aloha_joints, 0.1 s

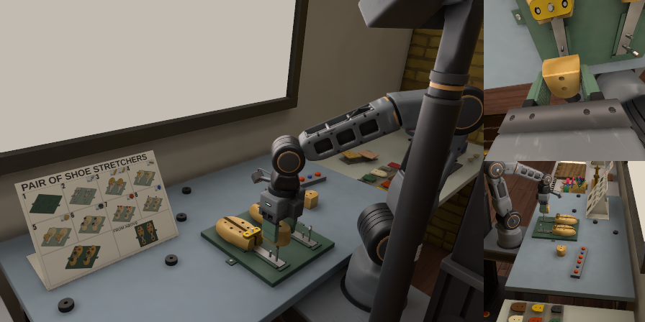R joints -51 -19 137 0 62 44, 216 190 107, 0 0 -100, 11 -99 0, 50. Torso joints 327. Base. Camera -316 730 600, 72 -57 -40, -60 -80 5
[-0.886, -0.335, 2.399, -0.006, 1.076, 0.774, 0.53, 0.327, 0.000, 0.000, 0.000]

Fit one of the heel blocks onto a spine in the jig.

[-0.887, -0.327, 2.410, -0.004, 1.057, 0.774, 0.42, 0.327, 0.000, 0.000, 0.000]
